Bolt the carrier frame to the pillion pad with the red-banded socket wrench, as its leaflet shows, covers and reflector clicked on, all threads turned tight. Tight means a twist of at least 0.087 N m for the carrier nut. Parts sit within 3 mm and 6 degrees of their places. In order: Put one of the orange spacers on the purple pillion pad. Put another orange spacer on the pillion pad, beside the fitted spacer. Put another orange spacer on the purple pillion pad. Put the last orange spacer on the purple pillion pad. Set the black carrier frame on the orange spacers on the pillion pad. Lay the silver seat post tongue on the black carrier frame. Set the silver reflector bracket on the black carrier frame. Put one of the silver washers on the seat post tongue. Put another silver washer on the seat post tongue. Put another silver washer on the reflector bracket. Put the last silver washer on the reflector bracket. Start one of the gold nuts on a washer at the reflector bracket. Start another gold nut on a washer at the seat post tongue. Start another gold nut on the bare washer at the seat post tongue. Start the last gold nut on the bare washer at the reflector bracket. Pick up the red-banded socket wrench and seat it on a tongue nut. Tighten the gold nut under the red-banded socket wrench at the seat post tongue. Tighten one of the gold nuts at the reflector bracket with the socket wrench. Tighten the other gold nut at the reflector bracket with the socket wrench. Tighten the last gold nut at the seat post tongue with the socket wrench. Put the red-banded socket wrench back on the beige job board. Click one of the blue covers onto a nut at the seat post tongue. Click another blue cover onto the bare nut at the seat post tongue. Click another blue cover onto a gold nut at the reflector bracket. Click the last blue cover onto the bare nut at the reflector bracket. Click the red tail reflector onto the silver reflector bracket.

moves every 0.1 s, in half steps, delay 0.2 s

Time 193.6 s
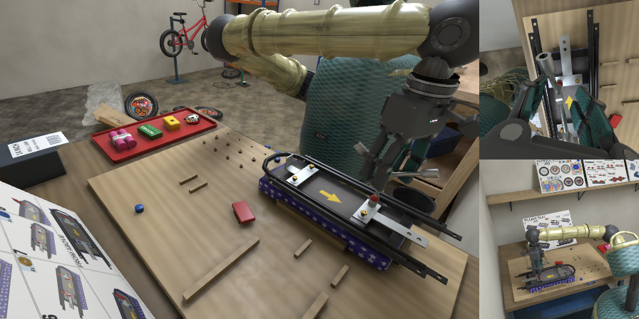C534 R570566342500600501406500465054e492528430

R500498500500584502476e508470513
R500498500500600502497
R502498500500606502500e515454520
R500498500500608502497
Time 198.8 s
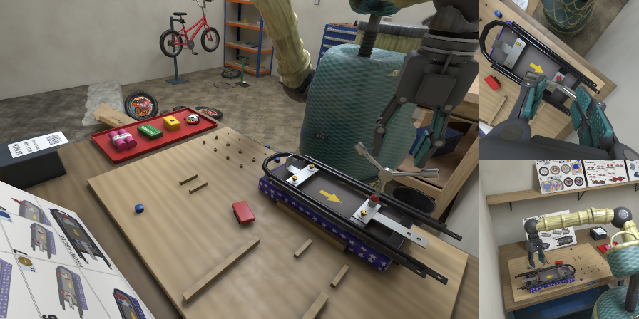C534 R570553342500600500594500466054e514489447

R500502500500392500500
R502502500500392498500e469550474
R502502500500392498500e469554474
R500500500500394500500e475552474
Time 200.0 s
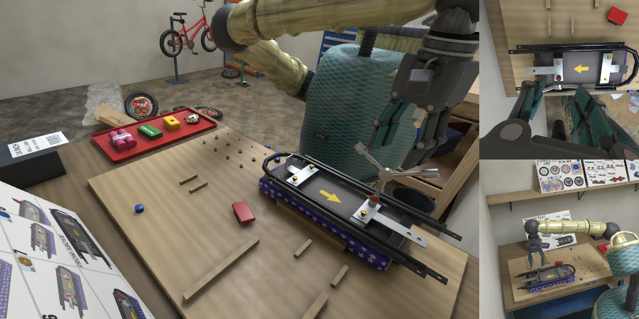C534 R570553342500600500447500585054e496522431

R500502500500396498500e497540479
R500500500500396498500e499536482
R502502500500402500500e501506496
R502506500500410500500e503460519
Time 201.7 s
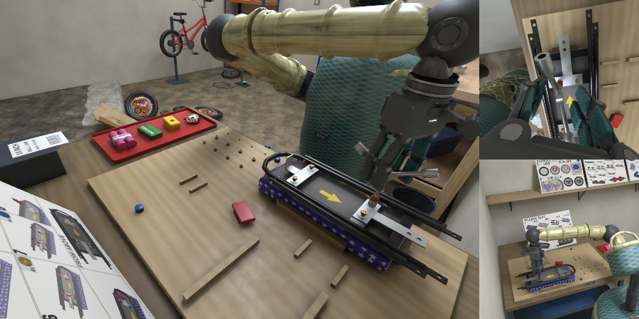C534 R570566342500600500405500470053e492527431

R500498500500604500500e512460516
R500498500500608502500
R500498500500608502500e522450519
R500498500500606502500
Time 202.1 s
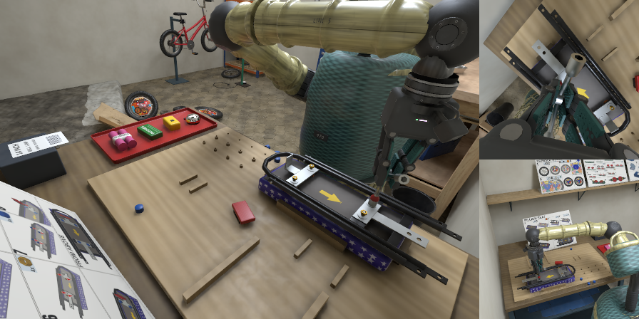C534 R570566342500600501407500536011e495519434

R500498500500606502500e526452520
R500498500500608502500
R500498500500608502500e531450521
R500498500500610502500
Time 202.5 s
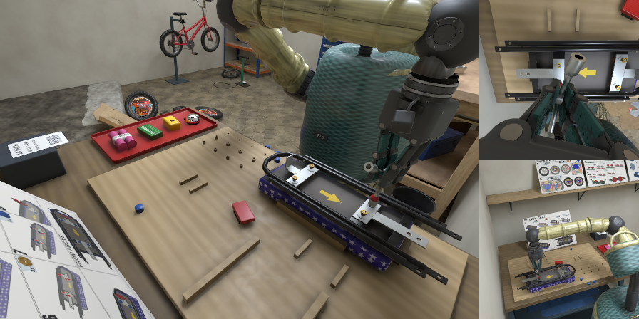C534 R570566342500600501463499593011e500508438

R500498500500612502500e541446522
R500498500500612502500
R500498500500612502500e551446523
R500496500500612502500
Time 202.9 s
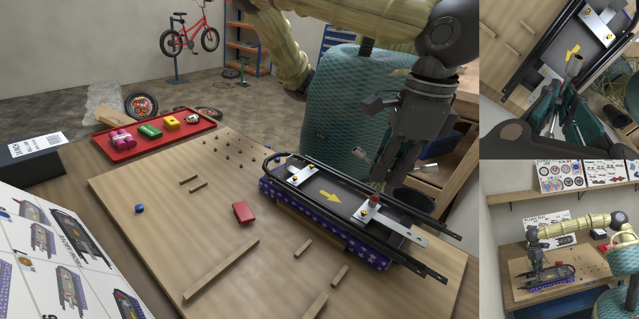C534 R570566342500600501545499589011e508497443

R500496500500612502500e562450521
R502496500500612502500
R500498500500612500500
R500498500500612500500e576456519
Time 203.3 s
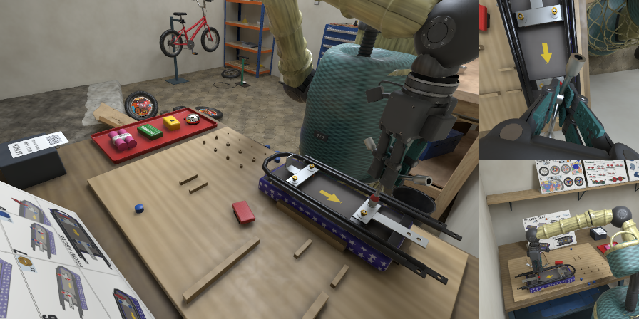C534 R570566342500600501597500523011e520485448

R500498500500612502500
R502498500500612502500e585466514
R502498500500608502500
R500498500500598502500e573478510
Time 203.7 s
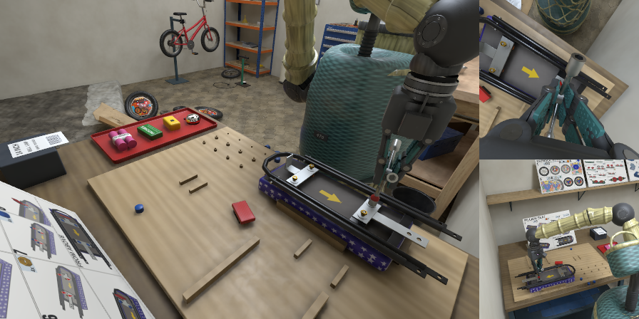C534 R570566342501600501581500441011e538475452

R500498500500590502500e536490505
R500498500500588500500e508498501
R498498500500586500500e502500500
R500498500500584500500e500500500
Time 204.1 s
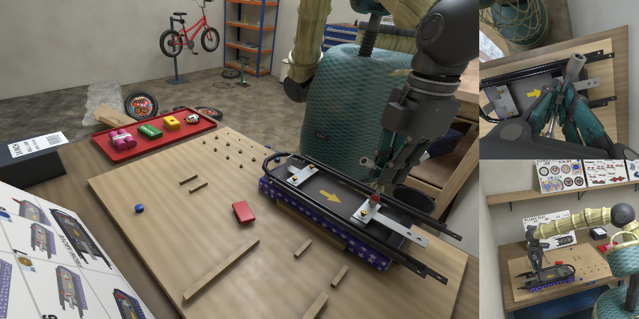C534 R570566342500600500525500403011e551471454

R500498502500580500500e480504499
R500500502500574500500e460510496
R500500500500546500500e468508496
hold
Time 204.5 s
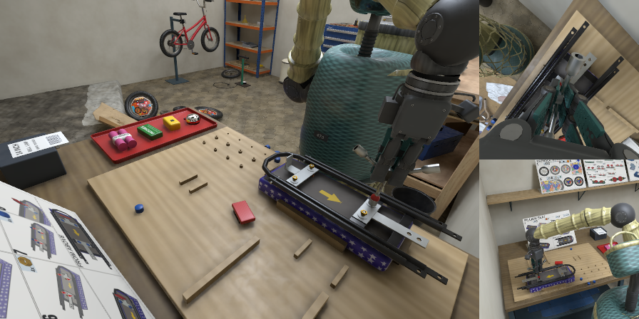C534 R570566342500600500454500411011e550471454

hold
R500498500500500500500
R500498500500500500540
R500500500500500500540
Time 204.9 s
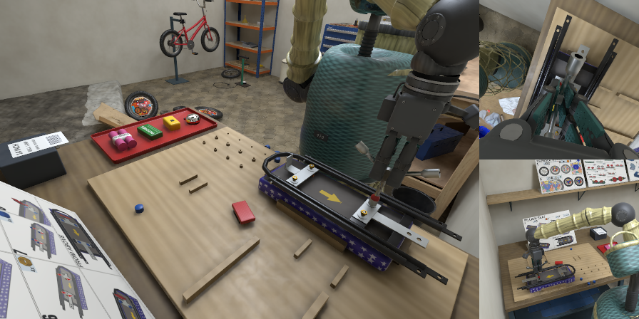C534 R570566342500600500437500423011e546472453

R500500500500500500540
hold
R500498500500498500500
R500480500500490500500
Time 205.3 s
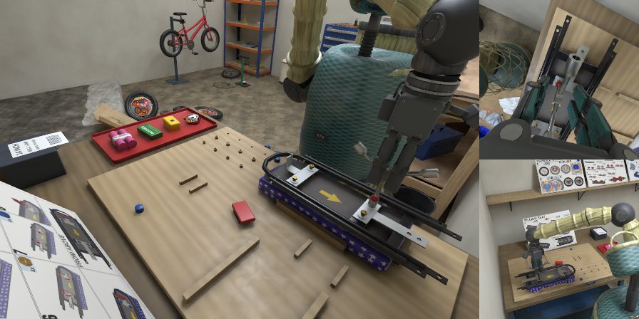C534 R570566342500600500436500423045e546472453

R500460500500478500500
R502450502500452500500e461506507
R502452502500426498500e439516500
R498464500500408498500e430524492
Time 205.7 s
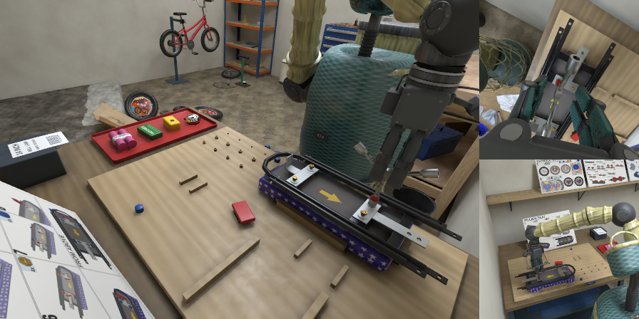C534 R570562342500600500443500418054e545472454

R500476500500398500500e429532486
R500488500500394500500e430540480
R500498500500392498500e432544478
R500502500502390498500e439546475
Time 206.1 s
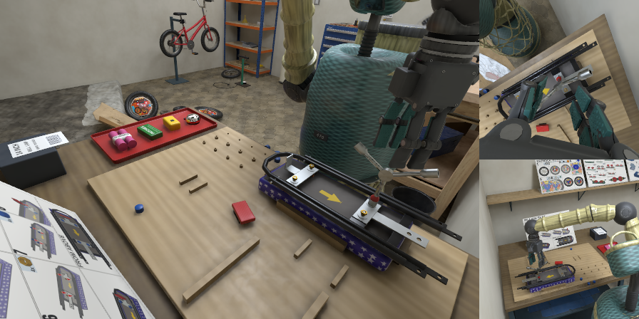C534 R570554342500600500497500400054e531477453

R500502500500392500500e443548476
R502500500500392500500
R500500500500392498500e451550475
R500502500500392498500e451554473
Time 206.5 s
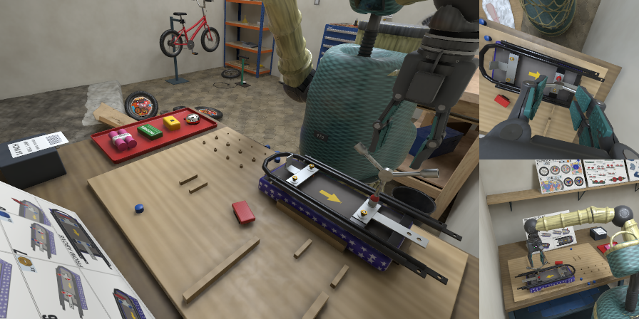C534 R570553342500600500579500439054e516487448

R500504500500392500500e459552474
R502500502500392500500
R502500500500392498500e469550475
R500502500500392498500e470554472
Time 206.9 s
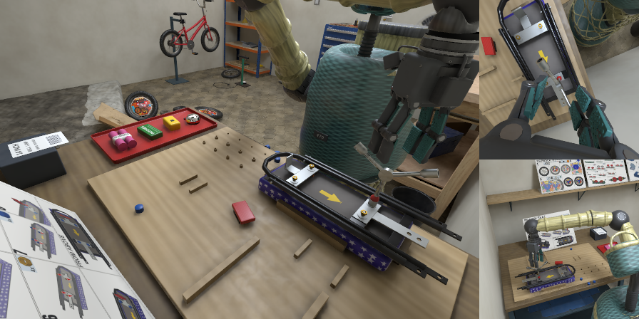C534 R570553342500600500598500517054e506498443

R498502500500392500500e474552472
R502500500500394500500
R504500501500394498500e483546475
R502500500500394498500e483550475
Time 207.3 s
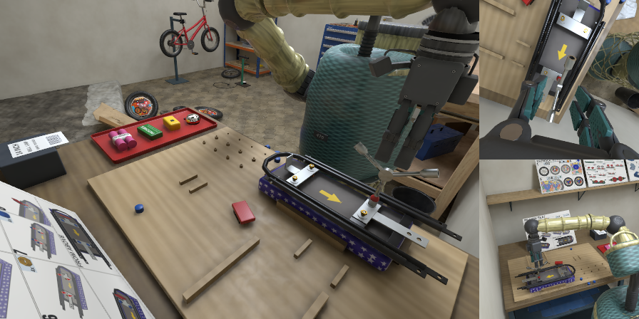C534 R570553342500600500553500585054e500509437

R498502500500396500500
R500500502500396500500e491542479
R502500502500396498500
R500502498500396498500e493542479
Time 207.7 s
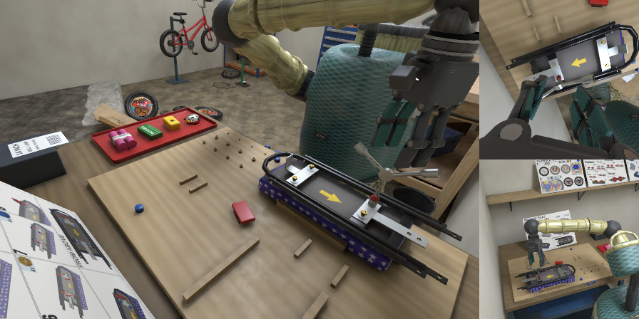C534 R570553341500600500475500597054e496519433

R500500500500398500500e495540479
R502502500500398500500
R502502500500396498500e499536482
R500502500500400498500e499512494
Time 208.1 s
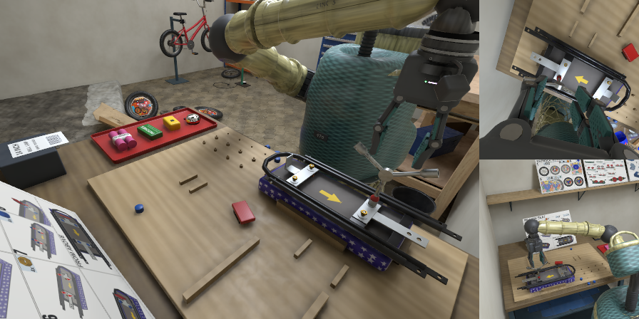C534 R570553342500600500419500558054e494528428

R500506500500410498500e503462519
R502518502500436500500e503440533
R500540502498470500500e497470520
R498554498e487508506
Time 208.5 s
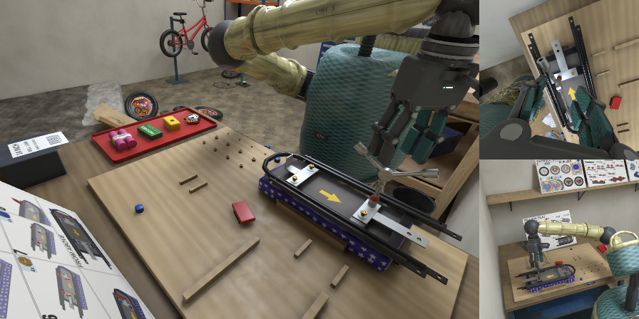C534 R570554341500600501403500477054e494529428

R498554500e486524496
R500536500500502500500
R502514500
hold
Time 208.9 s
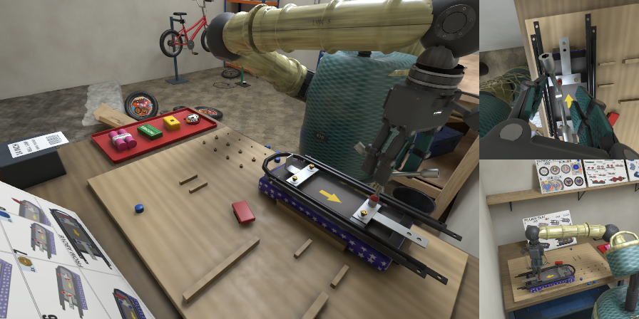C534 R570563342500600500407500464054e493527430

hold
R500500500500530500460
R500500500500564500460e505476511
R500498502500588502462
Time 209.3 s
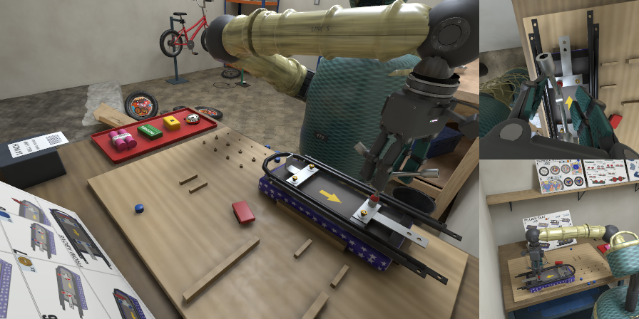C534 R570566342500600500406500465054e492528430

R500498500500600502500e514458516
R500498500500604502497
R500498500500606500500e518456519
R500498500500608500500
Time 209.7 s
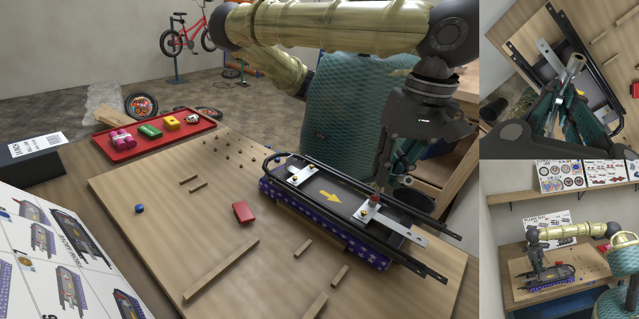C534 R570566342500600500403500526012e494520433

R500498500500606502500e524452519
R502498500500608502500
R500498500500610502500e531448521
R500496500500610502500
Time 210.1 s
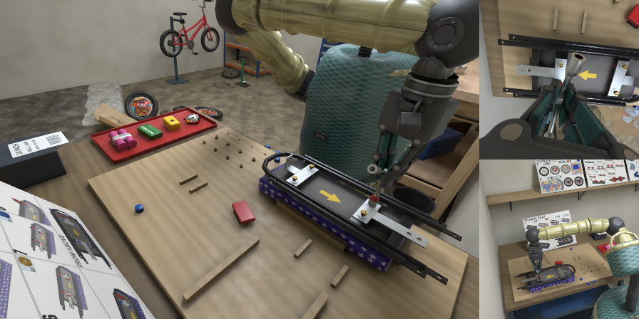C534 R570566342500600501453499588011e499510437

R500496500500612502500e539446522
R500496500500612502500
R500498500500612502500e550446521
R500496500500612502500
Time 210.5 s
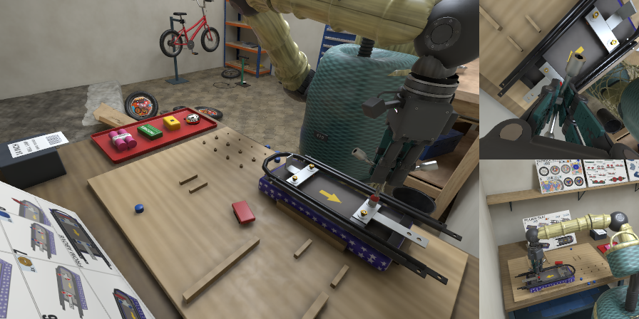C534 R570566342500600501536499593011e506498442

R500496500500610502500e560448520
R500496500500600502500
R500496500500584502500
R500496500500570502500e545472512
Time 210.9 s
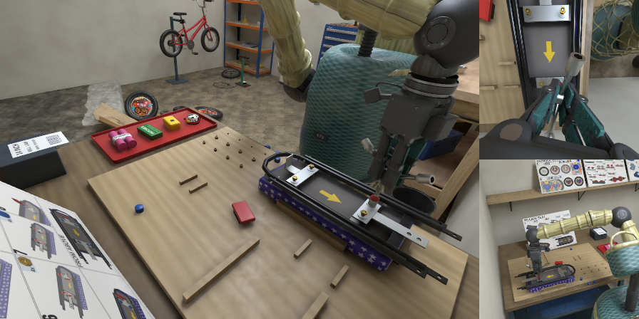C534 R570566342501600501590499544011e518487447

R500496500500558500500
R500496500500538500500
hold
hold
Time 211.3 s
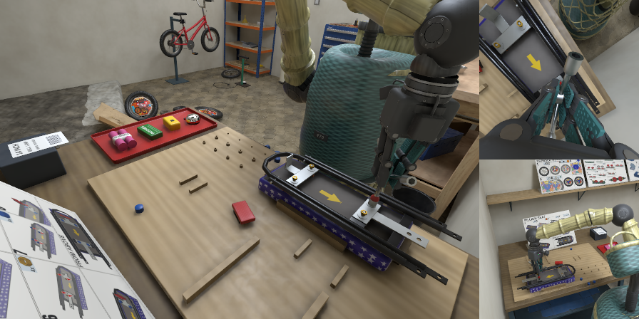C534 R570566342501600500598500480012e528480450

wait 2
R500494500
R500492500
hold
R502492500500504500500
hold
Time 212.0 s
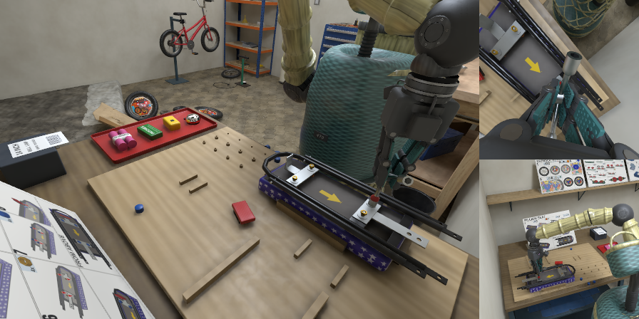C534 R570566342500600501597500475012e529479450

hold
R502494500500504500500
R500494500500520500500
R500494500500534500500
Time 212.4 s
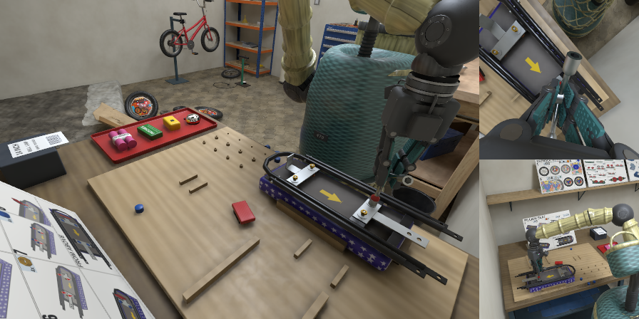C534 R570566342500600501596500474012e530479450

R502494502500526500500
R502494502500512500500
hold
hold
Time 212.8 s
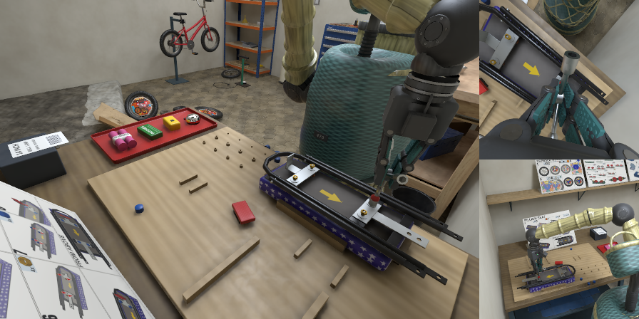C534 R570566342500600500591500459012e533477451

R502490500500496500500
R500484502500488500500
R495472503500472500500e473506502
R487464506500456500500e457512506
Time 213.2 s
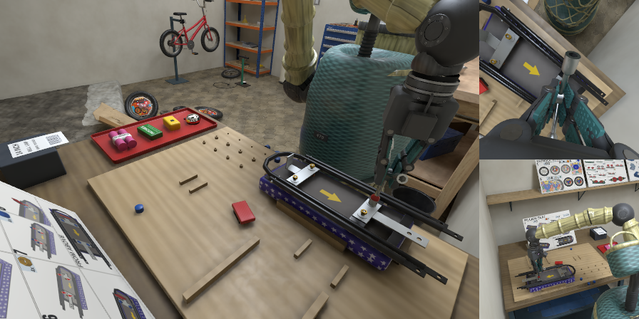C534 R570566342500600501592500462012e533477451

R470474516500432498500e434522509
R454492524502412498500e413534512
R448500527502404500500e408540511
R450500527500400500500e409544514
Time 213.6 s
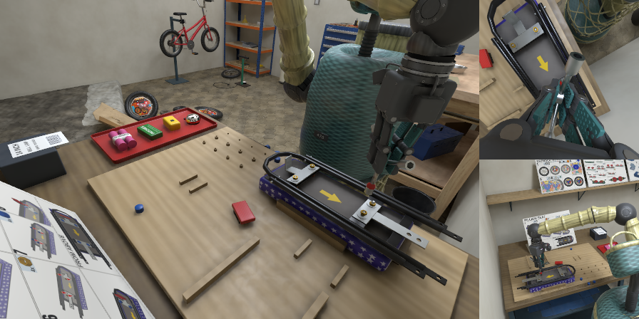C534 R565560344500600501600500503011e524480453

R450500527500400498500e413548514
R448500527502400498500e417550515
R448500525502400500500e423552514
R450500525500402500500e429552514
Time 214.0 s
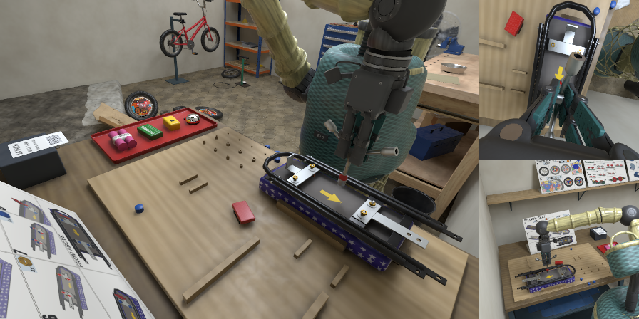C534 R554560350500600501570500572011e503490456

R452500526500406500500e435550517
R454500524502410500500e441548516
R461500521502422500500e452542511
R470502516502436500500e462536511
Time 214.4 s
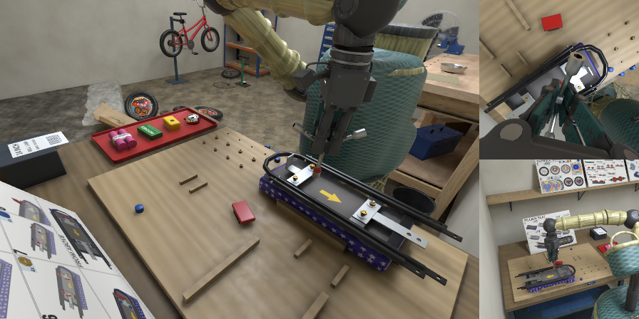C534 R543560356499600500503500600011e487501460

R478504511500452500500
R487506506500466500500
R495504503502482500500
hold
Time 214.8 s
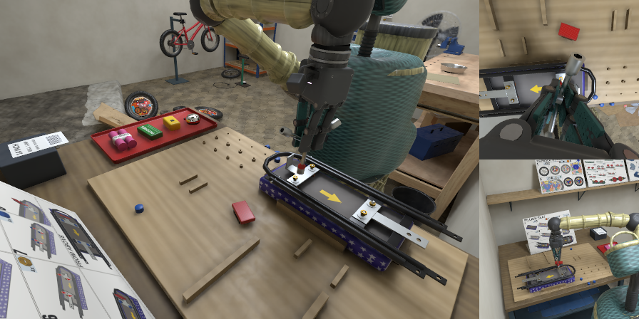C534 R536561359499600500459499591011e478509462

R502498500500500500500
hold
hold
hold
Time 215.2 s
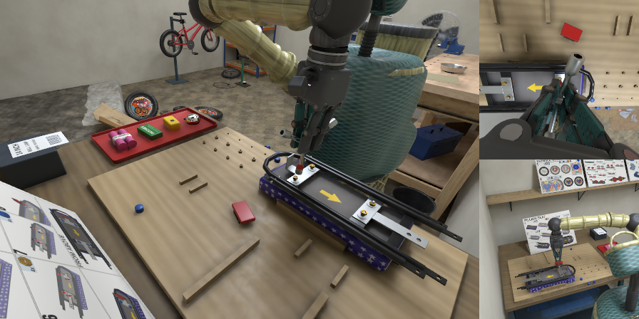C534 R536561359499600501454499589011e477510463

R500500498
R500502500
hold
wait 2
R494504497498500498500
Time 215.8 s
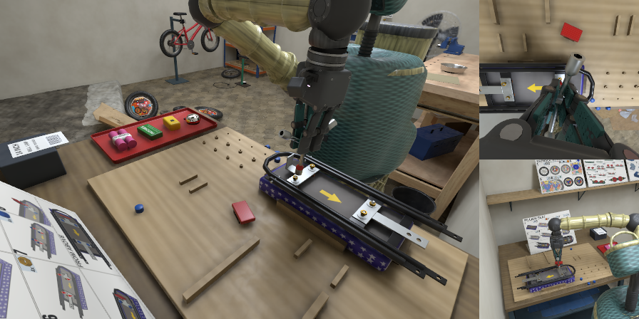C534 R536562359499600501455499589011e477510463

R490510497
R492512499
R498510500
hold
hold
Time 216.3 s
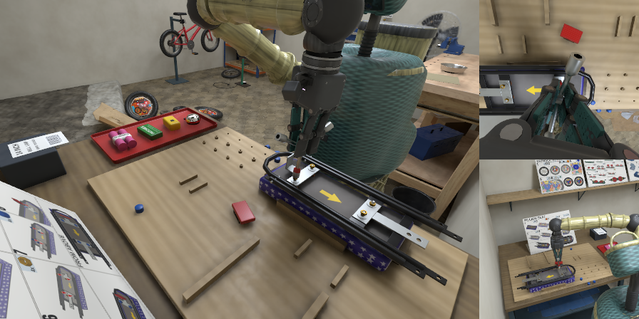C534 R534563359500600500455500589011e476512463

hold
R500502500498530500500e503490505
R500504500498564500500
R502504500500586502500e522462513
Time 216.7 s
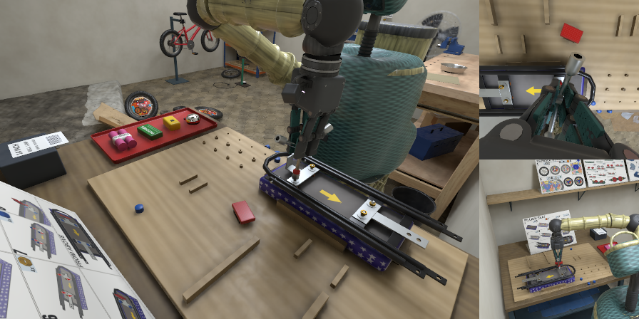C534 R534564359500600500455500589011e476512463

R502504500500602502500
R502502498498608502500e536448517
R500498500498608502500
R500498498498608500500e544446514
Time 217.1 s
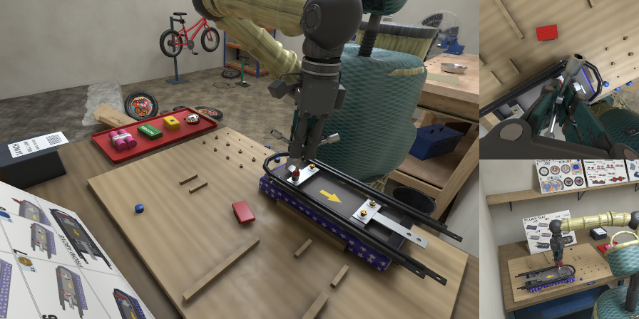C534 R534566359500600500515501599011e480504466

R500498498498608500500
R500498498500608502500e553446511
R500496500500608502500
R500496500498608502500e561448511
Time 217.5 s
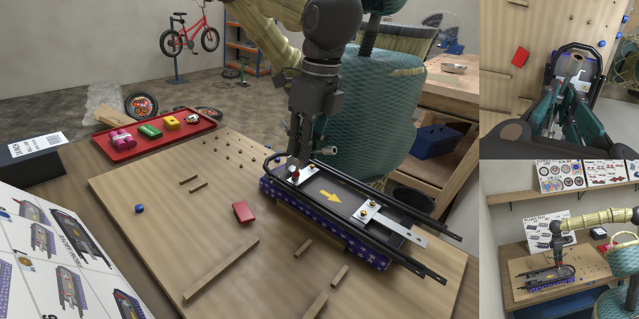C534 R534566359499600499583501555011e490492469

R500496500498610502500
R500498500498610500500e572450504
R500498498500608502500
R500498500500608502500e581456499
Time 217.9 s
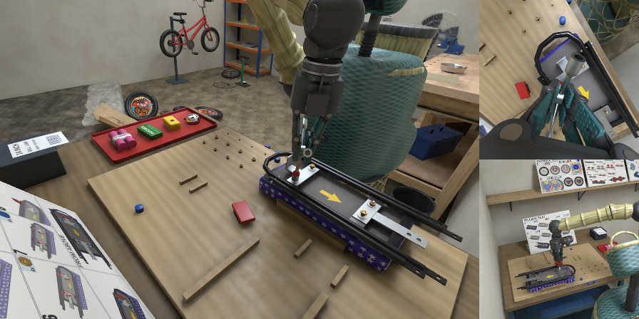C534 R534566359498600500597502474011e504480471

R500498500498608502500
R500498500498608500500
R500496500498608500500e590470494
R500498500500608502500
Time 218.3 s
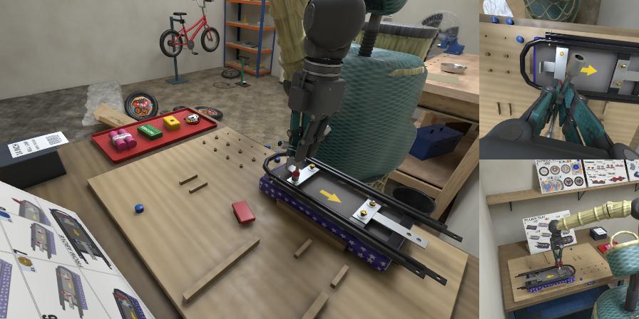C534 R534566359498600500546501411011e521471471

R500498500500604502500e586480490
R500498500498592502500e545490494
R500498500498572502500e514496500
R498498500498540500500
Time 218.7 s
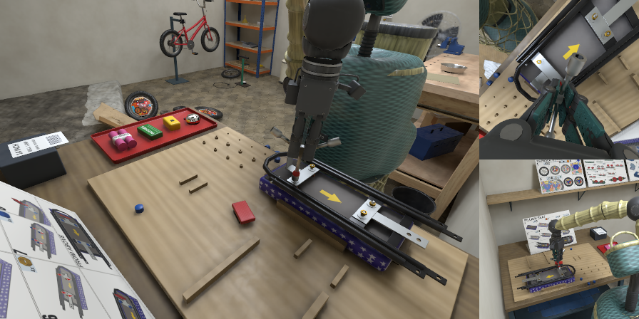C534 R534566359499600501465501406011e541465470

hold
R500498500500502500500
hold
R500500500500500500540
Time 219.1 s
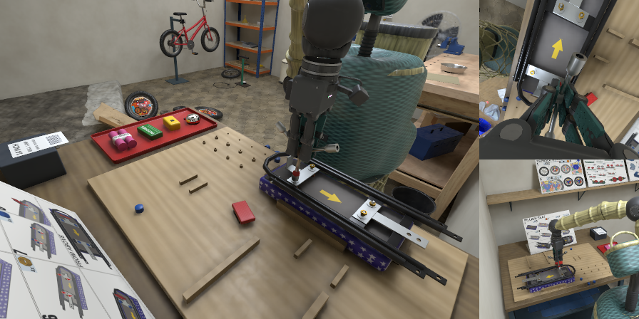C534 R534566359499600501436500423011e543464470

R500500500500500500540
R500500500500500500538
hold
R502496500500498500500
